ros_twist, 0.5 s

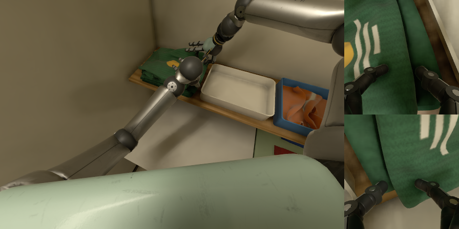R 724 -247 1230, 41 21 -89, 49 77 41, 40, tips 0 -30 145, 23 100 131, 0 28 147, -23 102 130. L 588 -155 1221, 63 -21 -75, -69 -60 -41, 40, tips 0 30 145, 23 -103 129, 0 -28 146, -23 -100 131. Base. Head -6 59. Camera 124 -10 1652, 51 -6 -86, -11 -99 0

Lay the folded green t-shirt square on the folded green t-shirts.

right_twist: {linear: {x: 0.000, y: 0.002, z: -0.030}, angular: {x: 0.00, y: -0.01, z: 0.01}}
right_gripper: {position: 0.040}
right_thumb: {thumb_x: 0.000, thumb_y: 0.000, thumb_z: 0.000}
right_index: {index_x: 0.000, index_y: 0.000, index_z: 0.000}
right_middle: {middle_x: 0.000, middle_y: 0.000, middle_z: 0.000}
right_ring: {ring_x: 0.000, ring_y: 0.000, ring_z: 0.000}
left_twist: {linear: {x: -0.001, y: 0.000, z: -0.026}, angular: {x: 0.00, y: 0.01, z: 0.00}}
left_gripper: {position: 0.040}
left_thumb: {thumb_x: 0.000, thumb_y: 0.000, thumb_z: 0.000}
left_index: {index_x: 0.000, index_y: 0.000, index_z: 0.000}
left_middle: {middle_x: 0.000, middle_y: 0.000, middle_z: 0.000}
left_ring: {ring_x: 0.000, ring_y: 0.000, ring_z: 0.000}
cmd_vel: {linear: {x: 0.000, y: 0.000}, angular: {z: 0.000}}
head: {pan: 0.00, tilt: 0.00}
